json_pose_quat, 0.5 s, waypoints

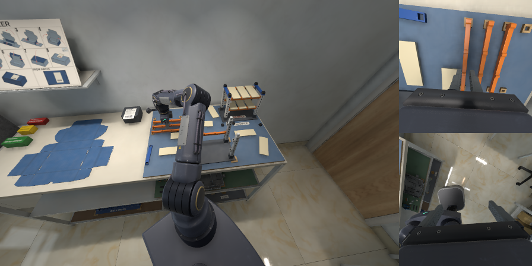R 390 -296 396, 0 0 -100, 0 -100 0, 110. L 230 698 79, 0 0 -100, 50 86 0, 19. Base. Head 53 49. Camera 19 64 725, 40 52 -75, 80 -61 0
{"right": {"position": [0.390, -0.296, 0.396], "rotation": [0.000, -1.000, 0.000, 0.001], "gripper": 0.110}, "left": {"position": [0.230, 0.698, 0.079], "rotation": [0.001, -0.260, -0.966, 0.000], "gripper": 0.019}, "base": [0.000, 0.000, 0.000], "head": [0.921, 0.850]}

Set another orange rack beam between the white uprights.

{"right": {"position": [0.390, -0.295, 0.396], "rotation": [0.001, -1.000, 0.000, 0.001]}, "left": {"position": [0.231, 0.696, 0.038], "rotation": [0.001, -0.260, -0.966, -0.001]}, "head": [0.918, 0.849]}
